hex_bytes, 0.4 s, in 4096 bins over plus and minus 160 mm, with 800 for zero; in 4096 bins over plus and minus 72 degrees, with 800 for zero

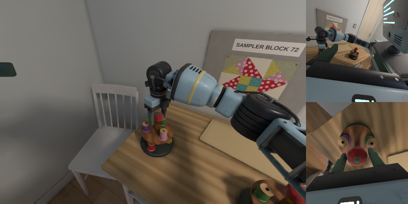R 20 377 439, -1 100 0, 72 0 69, 65. L -217 61 133, 98 7 16, 17 -12 -98, 110. Base. Camera 1339, 0 55 83, 100 0 0

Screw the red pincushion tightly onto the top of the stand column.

80080180480B7FA33F695800800800800800800000800800800
